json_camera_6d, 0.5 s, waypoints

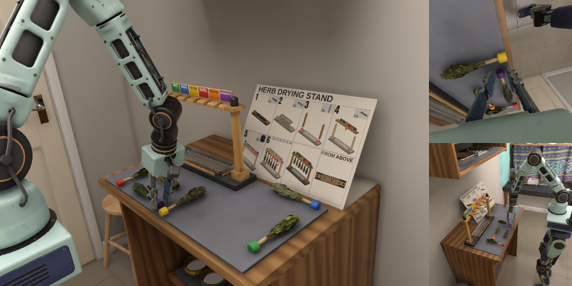R -153 156 987, -14 80 58, -75 30 -59, 33. Base. Camera 529, -10 -93 -36
{"arm": {"position": [-0.153, 0.156, 0.987], "rotation": [0.642, 0.518, -0.565, -0.755, 0.296, -0.586], "gripper": 0.033}, "base": [0.000, 0.000, 0.000]}

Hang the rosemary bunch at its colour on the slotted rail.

{"arm": {"position": [-0.154, 0.160, 0.991], "rotation": [0.642, 0.519, -0.565, -0.755, 0.298, -0.584], "gripper": 0.018}, "base": [0.000, 0.000, 0.000]}
